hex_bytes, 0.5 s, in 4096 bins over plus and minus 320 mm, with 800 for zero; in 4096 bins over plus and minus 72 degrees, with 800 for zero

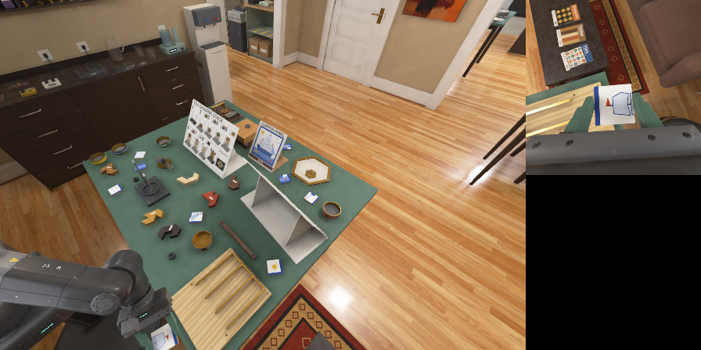R -268 703 75, 27 85 -46, -86 0 -50, 57. Base. Camera 1728, -1 73 68, 100 1 0

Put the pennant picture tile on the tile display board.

8008027FF8008008008E29D7822812
